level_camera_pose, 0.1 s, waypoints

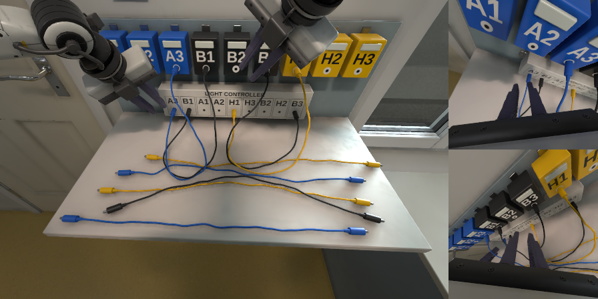R 56 183 408, -27 77 57, 70 57 -44, 23. L -183 300 447, 17 84 51, 88 -36 32, 23. Base. Camera 407, 0 73 69, 100 0 0
R514546352473577557570557456023 L454575362517584551588464532023 B500500500

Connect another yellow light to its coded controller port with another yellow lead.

R544547343501587550555541427023 L454574352495588547577474558023
